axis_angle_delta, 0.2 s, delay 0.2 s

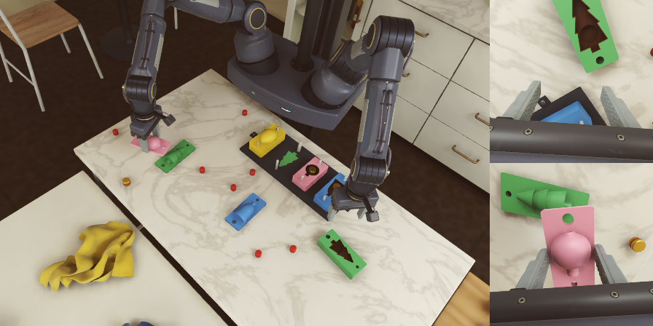R 581 -203 952, 0 0 -100, 97 23 0, 57. L 456 423 957, -1 0 -100, 67 -75 0, 78. Base. Camera 1134 477 1956, -52 -31 -79, -57 82 5

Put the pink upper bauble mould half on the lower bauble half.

right position: -5.8 10.7 0.0; rotation: 0.01 0.00 1.00 15.6; gripper: 4.8
left position: 6.0 3.8 -0.5; rotation: 0.02 -0.01 1.00 27.3
base: 0.0 0.0 0.0
